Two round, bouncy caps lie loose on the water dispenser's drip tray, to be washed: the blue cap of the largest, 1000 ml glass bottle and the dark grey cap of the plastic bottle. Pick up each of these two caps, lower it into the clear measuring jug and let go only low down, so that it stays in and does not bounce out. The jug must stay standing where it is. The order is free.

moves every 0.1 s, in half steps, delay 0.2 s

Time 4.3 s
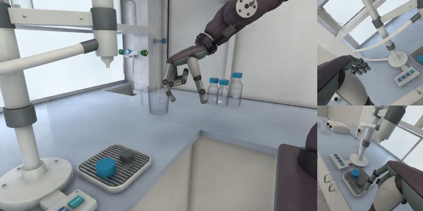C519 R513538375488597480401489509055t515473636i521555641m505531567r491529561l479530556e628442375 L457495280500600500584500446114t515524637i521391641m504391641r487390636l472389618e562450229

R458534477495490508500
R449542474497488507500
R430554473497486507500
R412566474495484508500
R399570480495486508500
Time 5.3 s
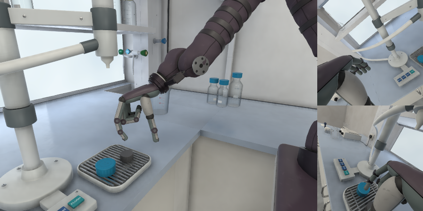C519 R480561365485594471402481490055t515473636i521555641m505531567r491529561l479530556e585452391 L457495280500600500584500446114t515524637i521391641m504391641r487390636l472389618e562450229

R430532508
R451520508
hold
hold
hold
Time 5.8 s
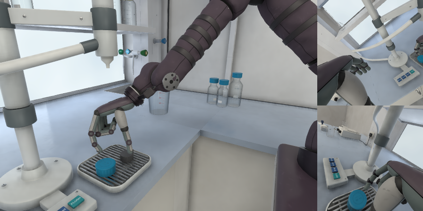C519 R464569365484594470403480489055t515473636i521555641m505531567r491529561l479530556e569463394 L457495280500600500584500446114t515524637i521391641m504391641r487390636l472389618e562450229

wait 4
R503496501
hold
hold
hold
R492506495501500497500t500502501
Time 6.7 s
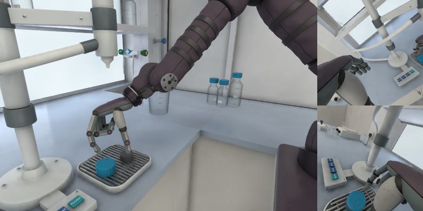C519 R464569365484594470403480489055t515473636i521555641m505531567r491529561l479530556e568464394 L457495280500600500584500446114t515524637i521391641m504391641r487390636l472389618e562450229

R482518490500500493500
R474534483502500487500t500501501
R472544482503500482500t500499500
R481544484502500480500
R487538487503500482500
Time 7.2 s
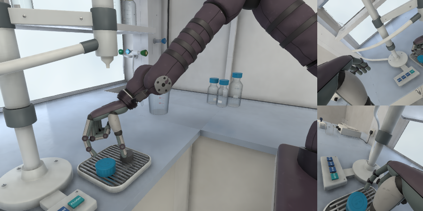C519 R461573364488595470402485489053t515475637i521555641m505531567r491529561l479530556e564466394 L457495280500600500584500446114t515524637i521391641m504391641r487390636l472389618e562450229

R496528493502500487500
R499518494502500492500
R501508497
hold
hold
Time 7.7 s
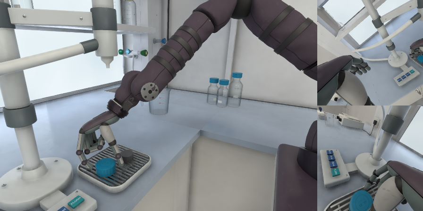C519 R458580362499596472401496489054t515474637i521555641m505531567r491529561l479530556e558472393 L457495280500600500584500446114t515524637i521391641m504391641r487390636l472389618e562450229

hold
Rt499505501i500495498
Rt499505502
Rt499505501i500495498
Rt502504501i500496499
Rt500502500i499496499
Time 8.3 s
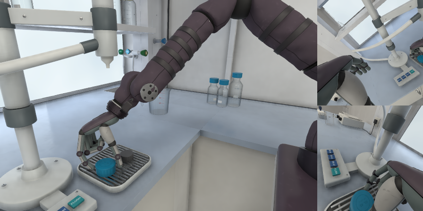C519 R458580361499596472401496489048t514478638i521551639m505531567r491529561l479530556e557472392 L457495280500600500584500446114t515524637i521391641m504391641r487390636l472389618e562450229

Rt502504501i499496499
Rt500505501i499496499
Ri500496499
Rt499505501i500495498
Rt499505501
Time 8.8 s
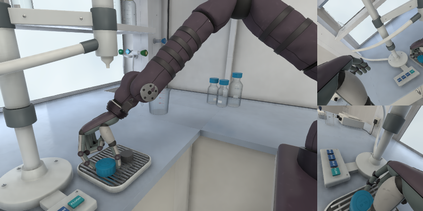C519 R458580361499596472401496489041t516483639i520547638m505531567r491529561l479530556e557472392 L457495280500600500584500446114t515524637i521391641m504391641r487390636l472389618e562450229

Rt500505501
Rt501506501
Rt502506501
Ri499495498
R507488503499500503500
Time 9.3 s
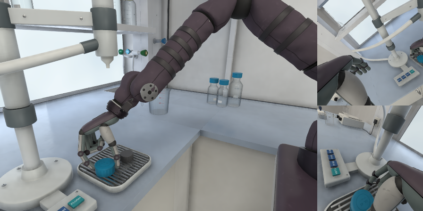C519 R459580361499596472401496489039t515486640i521548639m505531567r491529561l479530556e557472392 L457495280500600500584500446114t515524637i521391641m504391641r487390636l472389618e562450229

R512468509497500511500
R524442525497502523500
R535418546498504532500
R545414574503510531500
R546426599506518522500
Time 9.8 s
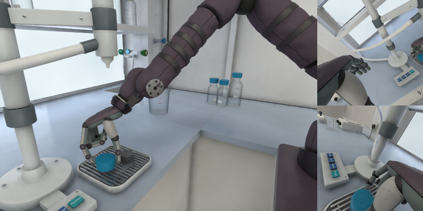C519 R460575364492595471401488490038t516487640i521549640m505531567r491529561l479530556e560469393 L457495280500600500584500446114t515524637i521391641m504391641r487390636l472389618e562450229

R545444617508524514500
R543456626510528508500
R543460628510528505500
R543460628512528504500
R543462628513528502500
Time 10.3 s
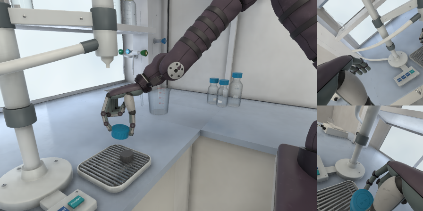C519 R468561386475594478403475503038t516487640i521549640m505531567r491529561l479530556e576457393 L457495280500600500584500446114t515524637i521391641m504391641r487390636l472389618e562450229

R541462629513530502500
R539462631513528502500
R538462632511528503500
R538464632512528500500
R538464632512528500500
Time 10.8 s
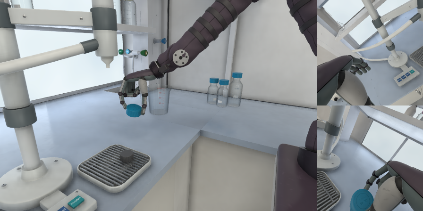C519 R476553413470595492406472520038t516487640i521549640m505531567r491529561l479530556e585452391 L457495280500600500584500446114t515524637i521391641m504391641r487390636l472389618e562450229

R537464630511528498500
R537464630511528498500
R537464630511528498500
R535466631513528499500
R536470633513528499500
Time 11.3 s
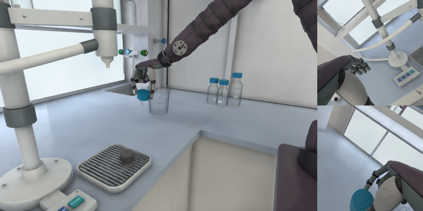C519 R483546442470595505412470537038t516487640i521549640m505531567r491529561l479530556e588451391 L457495280500600500584500446114t515524637i521391641m504391641r487390636l472389618e562450229

R538474632511528498500
R539482633511528498500
R541490634511530498500
R540496628512528497500
R537500615511526495500
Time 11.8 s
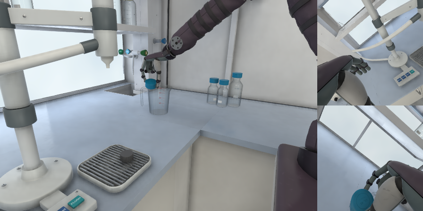C519 R491541470473595518420468551038t516487640i521549640m505531567r491529561l479530556e585453391 L457495280500600500584500446114t515524637i521391641m504391641r487390636l472389618e562450229

R531500598510522497500
R527502579508518498500
R519500554506512499500
R511500530
hold
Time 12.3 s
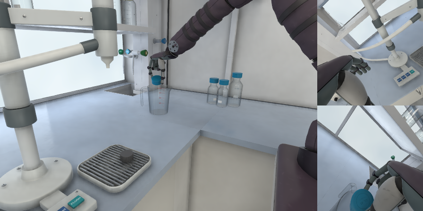C519 R497541493479594528429466562038t516487640i521549640m505531567r491529561l479530556e577458394 L457495280500600500584500446114t515524637i521391641m504391641r487390636l472389618e562450229

hold
hold
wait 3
R502498496
R502500496
hold
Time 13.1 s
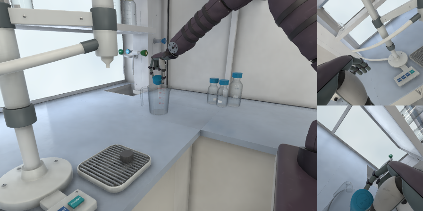C519 R498541495480593529430465562038t516487640i521549640m505531567r491529561l479530556e575460395 L457495280500600500584500446114t515524637i521391641m504391641r487390636l472389618e562450229

hold
hold
R502522499500502500500
R502546499
R502572499
R503580501e457534507
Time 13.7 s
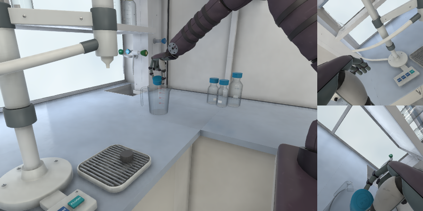C519 R498543495480593530430465563038t516487640i521549640m505531567r491529561l479530556e574460395 L457495280500600500584500446114t515524637i521391641m504391641r487390636l472389618e562450229

R503582501501500502500
R502578499
R502570499
R502562499
R502552499
